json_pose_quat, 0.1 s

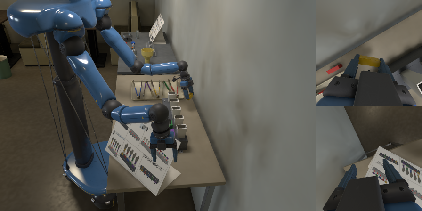R 592 -550 255, 17 -12 -98, -98 -1 -17, 79. L 694 177 126, 34 -14 -93, -44 -90 -2, 57. Base. Camera 623 -1194 992, -9 81 -58, 99 14 4
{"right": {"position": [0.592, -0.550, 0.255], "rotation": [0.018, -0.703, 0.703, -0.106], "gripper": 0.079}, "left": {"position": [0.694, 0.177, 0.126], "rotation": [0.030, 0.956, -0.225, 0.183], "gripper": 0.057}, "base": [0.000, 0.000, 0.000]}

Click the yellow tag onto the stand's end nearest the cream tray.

{"right": {"position": [0.591, -0.550, 0.256]}, "left": {"position": [0.663, 0.174, 0.164], "rotation": [0.030, 0.962, -0.161, 0.218], "gripper": 0.047}}
